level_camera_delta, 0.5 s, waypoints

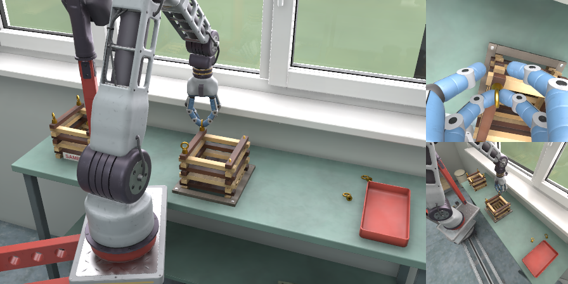R -32 711 1313, -1 100 0, 100 1 -8, 23, tips 18 -20 147, 18 19 146, -18 8 145, -18 -5 144. Base. Camera 1584, 0 52 86, 100 0 0

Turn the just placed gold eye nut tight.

R516502486494640505499t500501501i500501501m500483491r500512494
